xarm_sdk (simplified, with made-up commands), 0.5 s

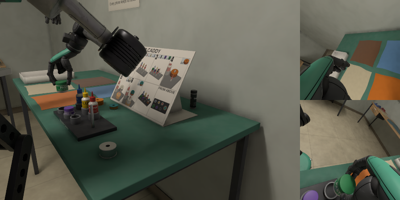R 352 -135 143, -1 0 -100, 11 99 0, 38, tips 15 19 124, 24 73 125, 6 72 125, -10 43 56, -22 42 51. L 596 -20 379, 1 0 -100, -100 0 -1, 96, tips 15 12 123, 21 -106 124, 4 -106 125, -13 -107 122, -28 -104 102. Base. Camera -471 -507 334, 95 2 -30, 3 -100 0
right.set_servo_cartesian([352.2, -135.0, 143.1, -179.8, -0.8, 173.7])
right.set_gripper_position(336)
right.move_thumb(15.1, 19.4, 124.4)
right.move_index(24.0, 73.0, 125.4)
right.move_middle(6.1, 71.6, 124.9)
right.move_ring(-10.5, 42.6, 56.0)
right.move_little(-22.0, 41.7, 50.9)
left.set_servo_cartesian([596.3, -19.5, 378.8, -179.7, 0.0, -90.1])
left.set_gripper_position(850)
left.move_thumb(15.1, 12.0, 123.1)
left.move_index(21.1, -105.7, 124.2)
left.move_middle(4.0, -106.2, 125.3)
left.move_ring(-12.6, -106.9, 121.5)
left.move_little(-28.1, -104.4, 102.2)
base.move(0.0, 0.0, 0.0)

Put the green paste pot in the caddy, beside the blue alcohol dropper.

right.set_servo_cartesian([355.4, -129.8, 84.8, -180.1, -0.4, 173.7])
right.set_gripper_position(207)
right.move_thumb(16.0, 32.5, 122.2)
right.move_index(23.1, 66.0, 124.2)
right.move_middle(6.0, 66.3, 123.1)
right.move_ring(-10.2, 42.2, 56.0)
right.move_little(-21.5, 41.4, 51.1)
left.set_servo_cartesian([596.0, -19.9, 379.0, -179.6, 0.0, -90.0])
base.move(-0.1, -0.1, 0.0)
